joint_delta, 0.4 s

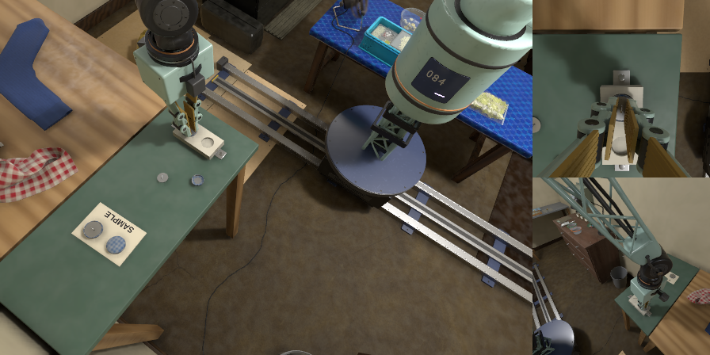R joints 34 51 95 0 34 -116, 720 -469 43, 0 0 -100, -99 14 0, 11. Torso joints 147. Camera 1026 -123 712, -41 -15 -90, -56 82 11

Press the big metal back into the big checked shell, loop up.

R499497501498502503501
